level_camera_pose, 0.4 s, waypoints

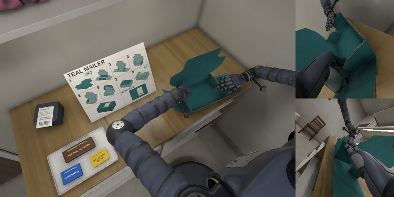R 450 861 557, -62 78 -8, -70 -60 -38, 31, tips 55 104 75, 26 145 95, 4 154 102, -18 145 98, -40 122 85. L 183 839 498, -19 92 34, -87 0 -48, 0, tips 16 -37 106, 19 -51 108, 7 -46 60, -10 -43 56, -22 -42 51. Base. Camera 870, -1 86 50, 100 1 0
R613715389438578492430440462031t500500500i500500500m500500500r500500500l500500500 L546710374481592534413500452000t500500500i500500500m500500500r500500500l500500500 B500500500

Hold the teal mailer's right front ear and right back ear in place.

R610718391441579487428440466028t500501499i501493506m500499501r500499501 L545713374482593532412500452000t504479485i505519483m500501503
